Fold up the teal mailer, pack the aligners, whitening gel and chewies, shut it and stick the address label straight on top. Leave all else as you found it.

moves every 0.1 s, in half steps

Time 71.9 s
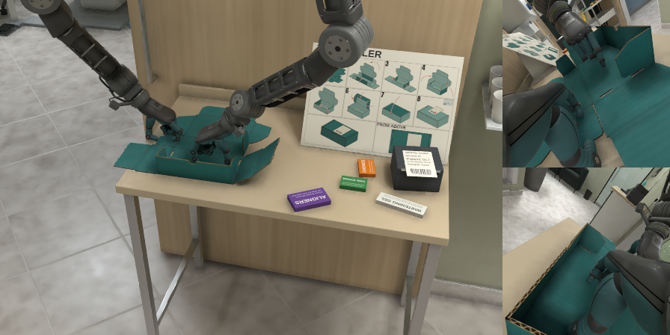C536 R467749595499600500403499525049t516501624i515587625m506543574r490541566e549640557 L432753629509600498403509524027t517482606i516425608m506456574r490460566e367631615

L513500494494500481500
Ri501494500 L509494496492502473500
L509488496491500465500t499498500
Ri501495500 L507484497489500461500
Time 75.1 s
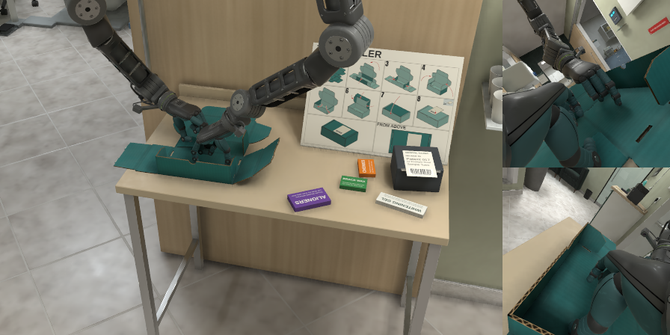C536 R468749595500600500403500525049t516503624i515589624m506543574r490541566e549640557 L457747620542586469431552550025t518481606i516425608m506456574r490460566e391641623

hold
hold
Ri500495500 Lt498501500
hold
hold
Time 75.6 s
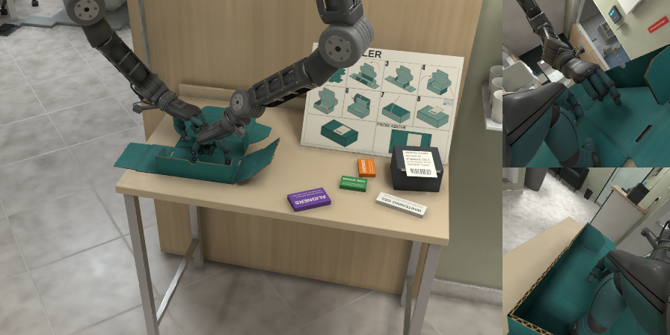C536 R468749595500600500403500525049t516503624i515589624m506543574r490541566e549640556 L457747620541586470431551551025t517481606i516425608m506456574r490460566e390641623

Lt498501501
Lt499501501
Ri500495501 L501504497
L499500498t499501500
L497494499495500494500
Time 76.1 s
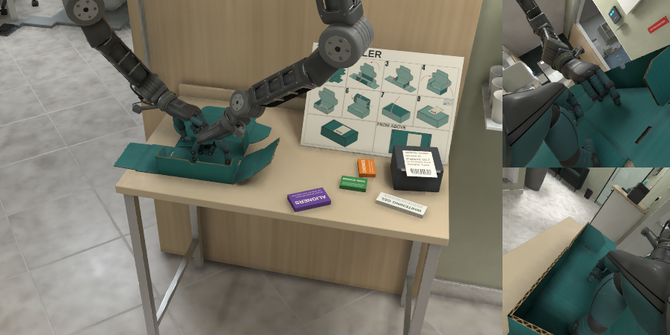C536 R468749595500600500403500525049t516503624i515590624m506543574r490541566e548641556 L457747619542586470431552551026t516482606i516425608m506456574r490460566e390641623

L493484503494498492500
L487476506495496494500t501500500e474492501
L481470506497490497500t502500500e455484492
L475470509500484500500
